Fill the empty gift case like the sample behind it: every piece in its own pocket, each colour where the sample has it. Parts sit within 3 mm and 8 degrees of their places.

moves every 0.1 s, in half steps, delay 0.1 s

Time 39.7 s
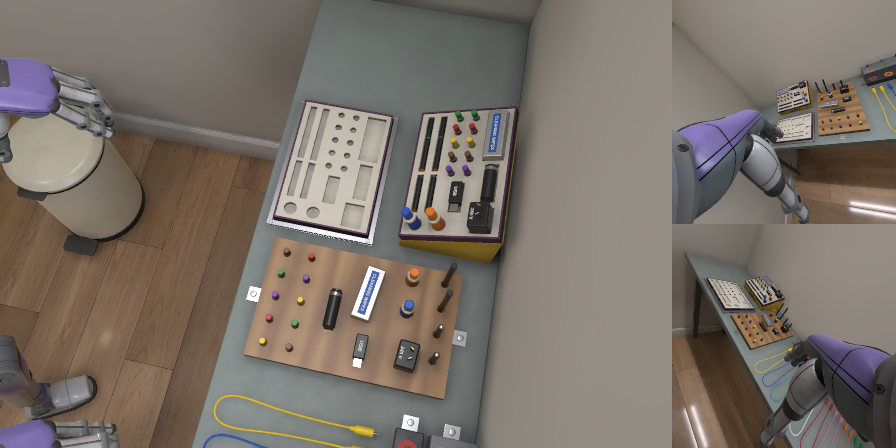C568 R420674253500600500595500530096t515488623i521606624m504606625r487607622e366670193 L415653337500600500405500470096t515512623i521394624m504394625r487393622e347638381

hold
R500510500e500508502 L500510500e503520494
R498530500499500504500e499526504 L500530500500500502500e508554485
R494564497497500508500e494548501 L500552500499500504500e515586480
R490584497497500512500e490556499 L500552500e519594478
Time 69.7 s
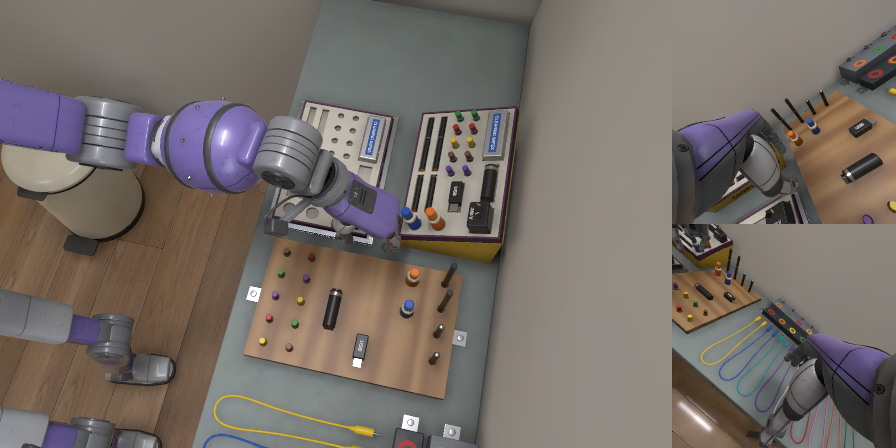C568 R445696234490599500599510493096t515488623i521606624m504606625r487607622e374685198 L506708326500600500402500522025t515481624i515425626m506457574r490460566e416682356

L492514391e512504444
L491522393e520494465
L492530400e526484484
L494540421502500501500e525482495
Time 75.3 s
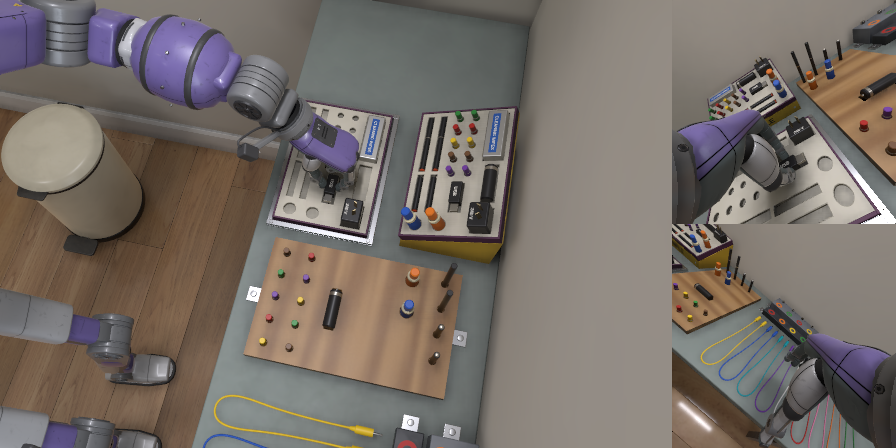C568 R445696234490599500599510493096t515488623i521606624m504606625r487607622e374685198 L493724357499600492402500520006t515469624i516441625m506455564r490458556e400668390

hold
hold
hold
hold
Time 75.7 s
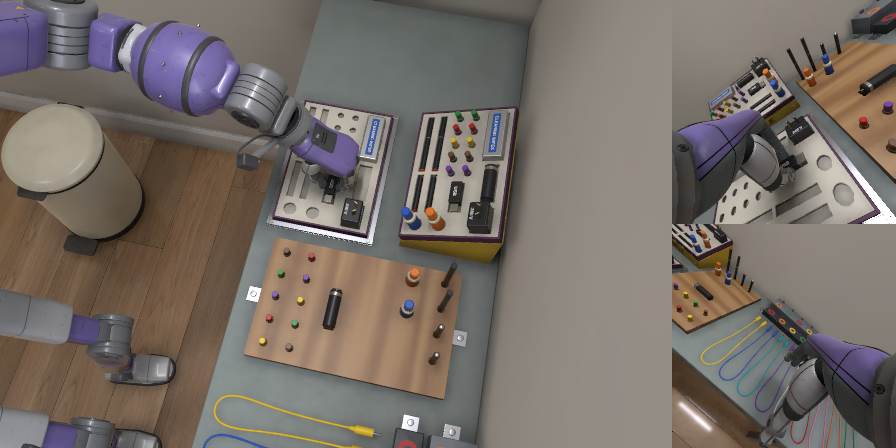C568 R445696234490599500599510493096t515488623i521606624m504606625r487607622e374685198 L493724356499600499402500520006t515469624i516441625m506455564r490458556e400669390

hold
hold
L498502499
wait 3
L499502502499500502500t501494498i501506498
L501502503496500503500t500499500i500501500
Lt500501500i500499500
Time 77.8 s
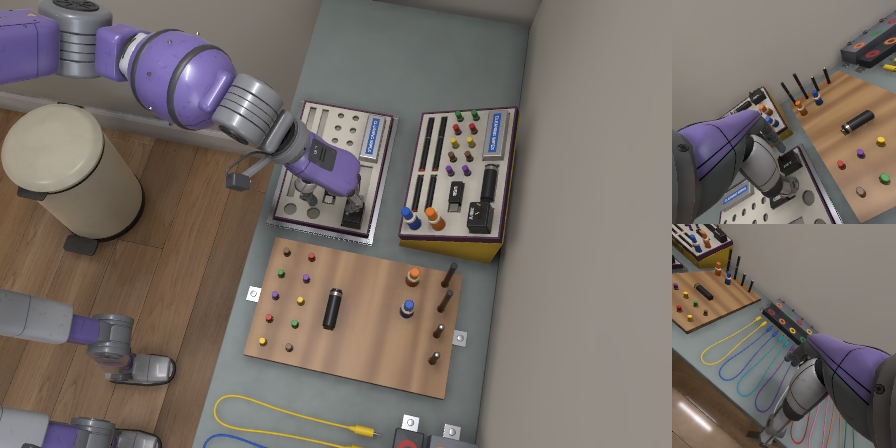C568 R445696234490599500599510493096t515488623i521606624m504606625r487607622e374685198 L493709339499600499402499520026t515482624i515424625m506457574r490460565e407670385

L500504393501502498500
L500520393
L499532399e525524432
L500546424
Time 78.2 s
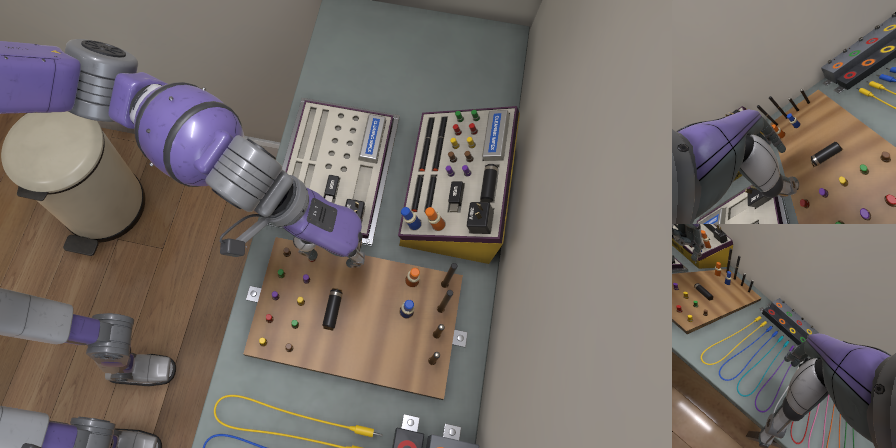C568 R445696234490599500599510493096t515488623i521606624m504606625r487607622e374685198 L493710317500600500402500521026t515482624i515424625m506457574r490460566e414677371

L501550453
L500544478500502500500
L499528493
L500512500
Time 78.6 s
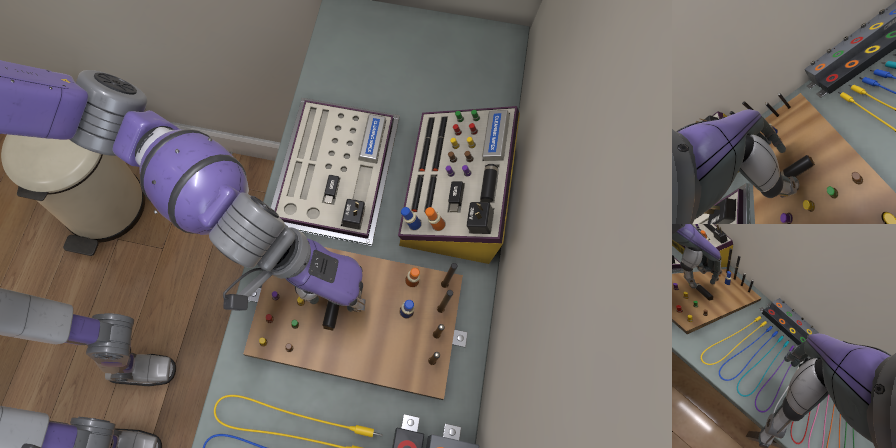C568 R445696234490599500599510493096t515488623i521606624m504606625r487607622e374685198 L493719306500600500402500522026t515482624i515424625m506457574r490460566e415680363

L499506502
hold
hold
hold
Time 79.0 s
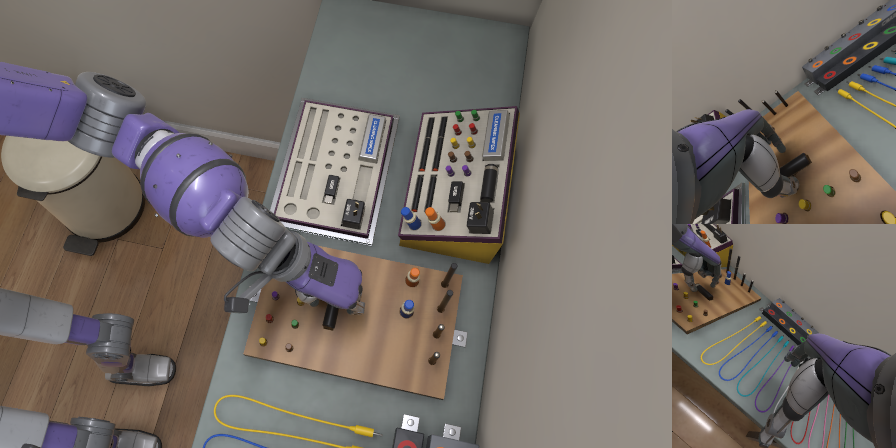C568 R445696234490599500599510493096t515488623i521606624m504606625r487607622e374685198 L493721306500600500402500522026t515482624i515424625m506457574r490460566e415681363

hold
hold
L500498500
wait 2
L502500501
hold
L500502500t500498500i500502500
L498518499500498500500t500492500i500508500
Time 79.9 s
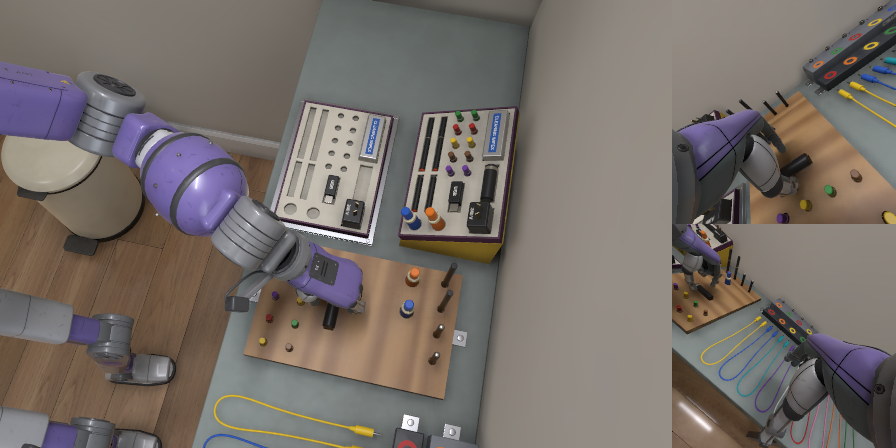C568 R445696234490599500599510493096t515488623i521606624m504606625r487607622e374685198 L494721306500600500402500522026t515482624i515424625m506457574r490460566e415680363

L499532497500496500500t500489500i500511500
L499526497t500489500i500511500
Lt500491500i501510500
Lt500498499i501504499
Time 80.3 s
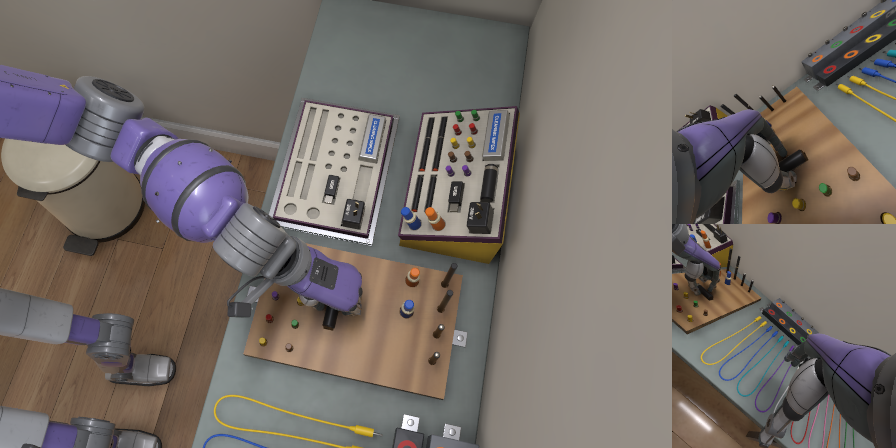C568 R445696234490599500599510493096t515488623i521606624m504606625r487607622e374685198 L493725306500600500402500520014t515474624i515432625m506457574r490460566e414682361

L499504502t501494498i502508497m500500498r500500498
Lt501489496i501511496m500500497r500500497
L500500500i501510497
L500492500t501489497m500500497r500500497
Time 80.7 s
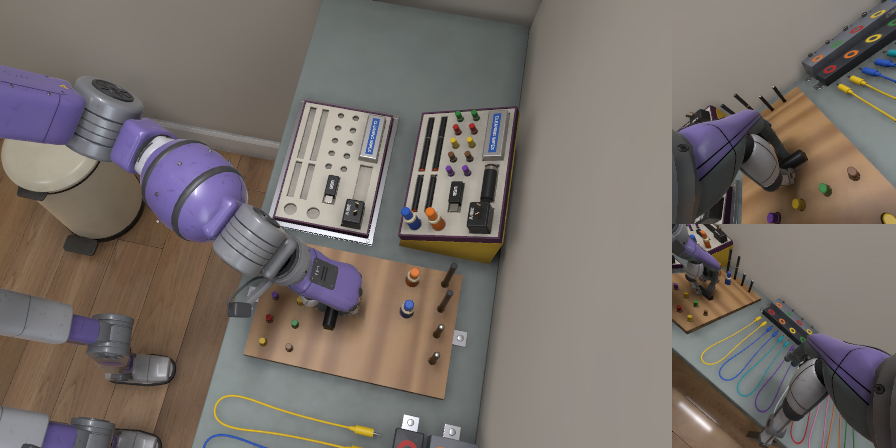C568 R445696234490599500599510493096t515488623i521606624m504606625r487607622e374685198 L493725306500600500402500520006t515469623i516439624m507457572r490460564e414682362

L501478503i502510497m500500497r500500497
L504454511501500498500t501489497m500500497
L505436521503500499500i502511497m500500497r500500497
L511430546504500500500m500500497
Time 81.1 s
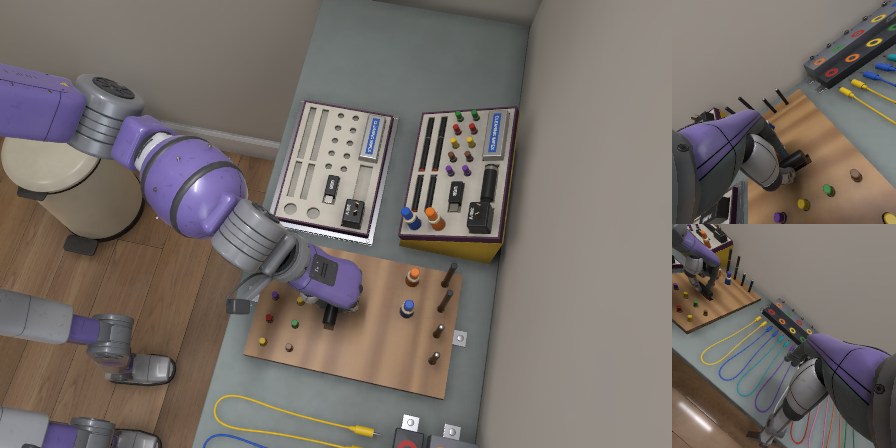C568 R445696234490599500599510493096t515488623i521606624m504606625r487607622e374685198 L494721307500600500402500520005t515468623i516439624m507457569r490460561e414681363

L517438569504500500500m500500497r500499497
L523450589504500500500
L523468594504500500500t501488497i501512496m500499497r500499498
L524482599505500498500
